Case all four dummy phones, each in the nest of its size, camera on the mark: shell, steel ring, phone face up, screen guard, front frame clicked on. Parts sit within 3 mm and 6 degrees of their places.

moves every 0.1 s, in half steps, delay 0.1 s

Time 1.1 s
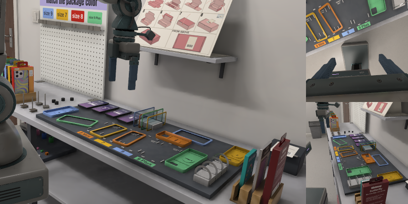C515 R478545466500600500558500418110e404457429

hold
B505500494
B517500479
B531499461
R506502500 B538498451
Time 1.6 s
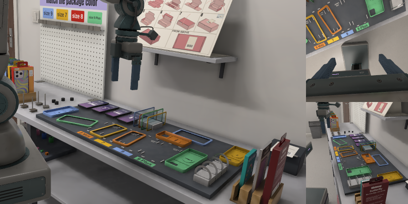C515 R485545465501600500554500416110e409457431

B534499457
B520499476
hold
R496498501
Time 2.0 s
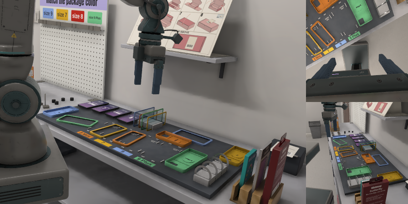C515 R497545461500600500546500411110e418457435

hold
hold
hold
hold
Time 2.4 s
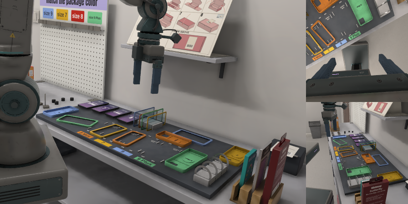C515 R496545462500600500547500412110e418457435

R503504500500506500495
R509510503500514500490
R517524505500534500500
R528536508500552500496
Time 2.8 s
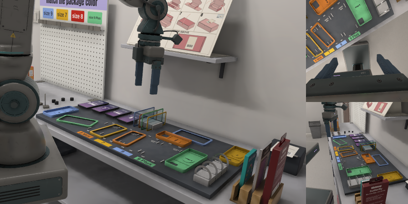C515 R498547462500600500537500407100e420457436

R537548511500568500500
R541552512500574500495
R540554513500578500500
R540554513500578500500
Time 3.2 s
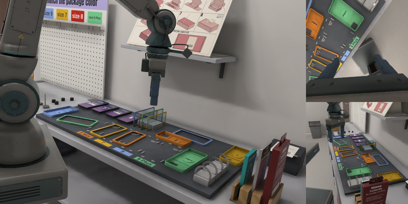C515 R506557465500600500488500401091e431459440

R541552512501578499500
R541552512501578499500
R540552513500578500500
R540554513500578500500
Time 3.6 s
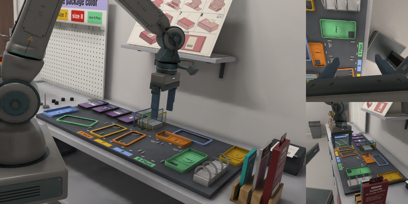C515 R514568467500600500438500421091e443463445

R541554512500578500500
R541554512499580499500
R541554512499580499500
R540554513500578500500
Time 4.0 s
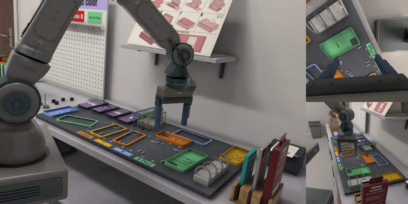C515 R522579470500600499406500465091e453468453

R541552512501578499500
R541554512501578499500
R540554513500578500500
R541552512500576500500
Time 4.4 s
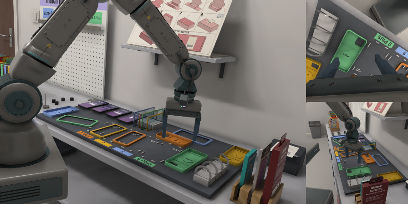C515 R530590472500600500402500519091e463476461

R538550512499572499500
R533544509499564499500
R523532508500546500500
R514516503501526499500
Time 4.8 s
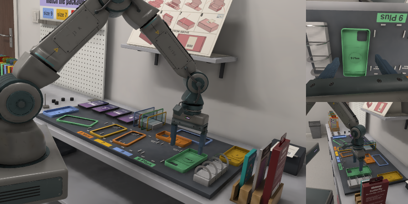C515 R537598475500600500419500559091e469484468

R506506500501510499500
hold
R500500500500500500500
hold
hold
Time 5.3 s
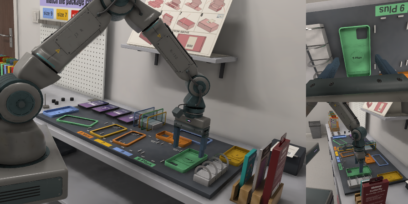C515 R538599475500600500422500563091e470485469

R500506500
R500512500
R500526500
R500534500
R500534500
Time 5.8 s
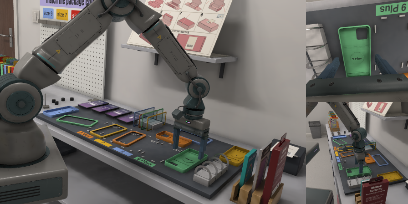C515 R538603475500600500422500563091e472487469

R500522500
hold
hold
R500500500
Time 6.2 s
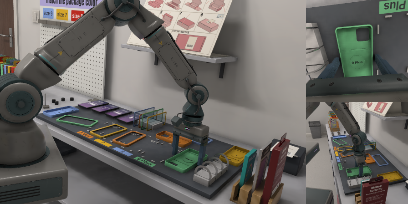C515 R538607475500600500422500563091e473488470

R500500500500500500486
hold
hold
hold
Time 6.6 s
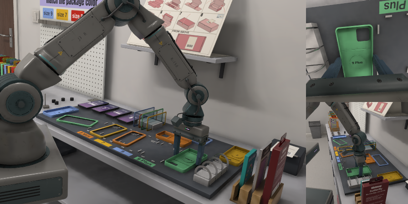C515 R538607475500600500422500563079e473488470

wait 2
R500486500
R500472500500496500500
R496466501499482499500
R493470504499466499500
R487482507500448500500
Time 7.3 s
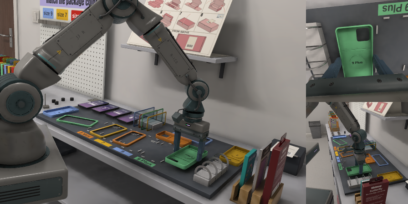C515 R537601475501600500415501553079e470485468

R485492510500432500500
R482500510500424500500
R482500513500422500500
R483498512500422500500e502490472
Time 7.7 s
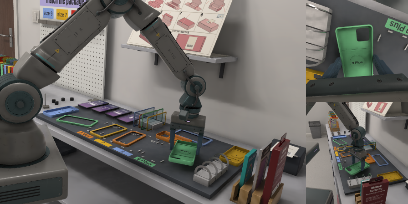C515 R534600477501600500401501513079e469482465

R482498510499422501500
R482500510500422500500
R483500512500422500500
R483500512501422501500
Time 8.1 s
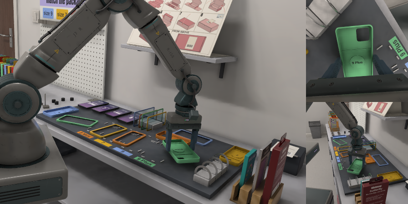C515 R531600479501600500409501459079e469481460

R483500512501422501500
R482500510500422500500
R480498512500422500500
R482498513500422500500
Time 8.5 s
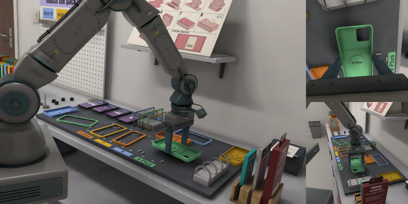C515 R527600481501600500443500418079e470479456

R483500512500422500500
R483500512500422500500
R482500513500422500500
R482500513500422500500
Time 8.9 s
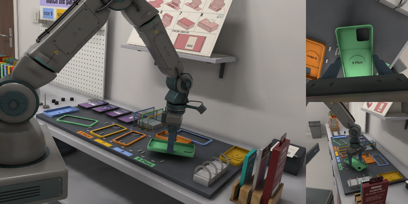C515 R524600484501600500494500400079e470479453

R482500510500422500500
R482498510500422500500
R482498510500424500500
R483500512500428500500e510502479
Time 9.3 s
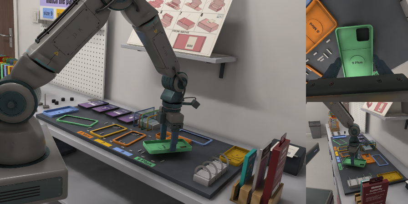C515 R520600486501600500547500412079e470478449

R485500510500436500500
R490500507500454500500
R493500504500474500500
R499500501499490501500
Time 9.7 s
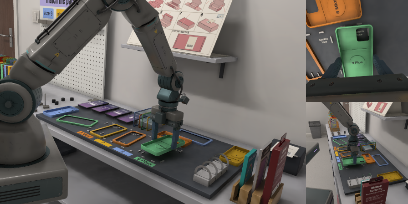C515 R518600488501600500577499436079e472479447

R500500500
R500500500500500500500
hold
hold
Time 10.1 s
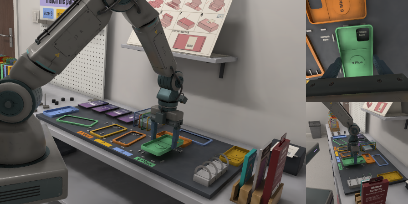C515 R517600488500600499579499439079e472479447

R500504500
R500510500
R500522500
R500532500
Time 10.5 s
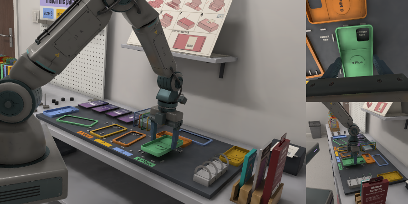C515 R517602488501600500579499438079e473480447

R499530499
R500518500
R500506500
R500502500500500500508
